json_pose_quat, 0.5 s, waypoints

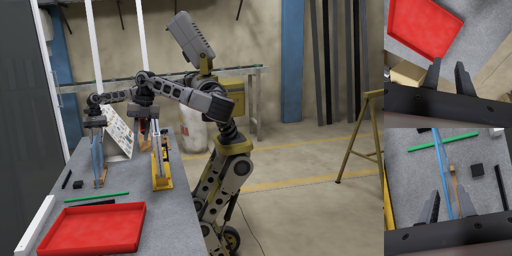R 607 13 938, 1 50 -86, 100 2 3, 31. L 363 402 1062, 21 14 -97, -96 -16 -23, 26. Base. Camera 282 1525 1436, -9 -95 -31, -99 12 -8
{"right": {"position": [0.607, 0.013, 0.938], "rotation": [0.176, -0.674, -0.692, -0.192], "gripper": 0.031}, "left": {"position": [0.363, 0.402, 1.062], "rotation": [0.120, -0.760, 0.638, -0.037], "gripper": 0.026}, "base": [0.000, 0.000, 0.000]}

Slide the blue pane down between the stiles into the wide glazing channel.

{"right": {"gripper": 0.000}}
